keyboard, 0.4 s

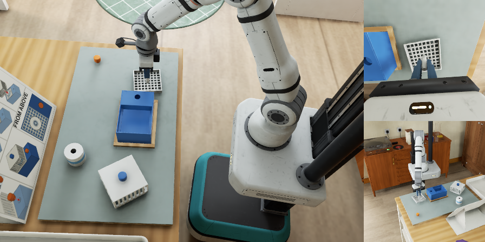R -60 939 780, 0 100 1, -3 -1 100, 13. Base. Camera 1816, 6 85 52, 100 -7 0

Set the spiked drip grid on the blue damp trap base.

> r70 s3 x12
